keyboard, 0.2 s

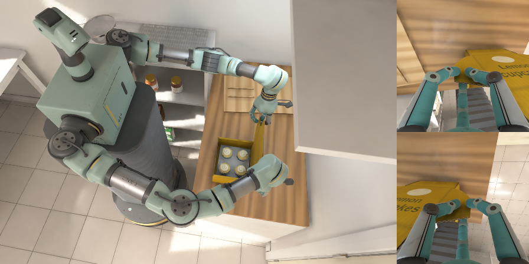R 203 905 275, 2 99 13, -63 12 -77, 14, tips 0 -14 147, 13 8 147, -14 8 147. L 250 894 552, -2 99 -13, 36 -12 -93, 13, tips 0 14 147, 13 -8 147, -13 -8 147. Base. Camera 1099, -2 87 49, 100 2 0

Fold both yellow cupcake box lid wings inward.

R> x9 thumb 0 3 0 index -3 -3 0 middle 3 -2 0 L> x10 thumb 0 -3 0 index -3 2 0 middle 3 2 0
